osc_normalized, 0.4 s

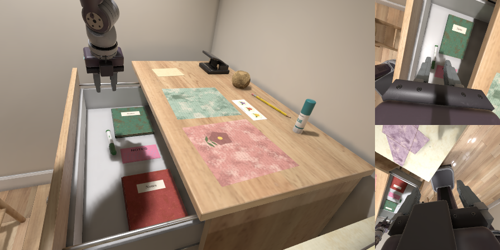R 412 22 1071, 0 0 -100, 0 -100 0, 94. L -6 590 826, -27 25 -93, 65 76 1, 34. Camera 454 117 1111, -30 79 -54, 90 42 11

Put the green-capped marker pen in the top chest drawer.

[0.000, 0.000, 0.000, 0.000, 0.000, 0.000, -1.00, 0.001, -0.002, 0.019, 0.000, 0.000, 0.000, 0.28]
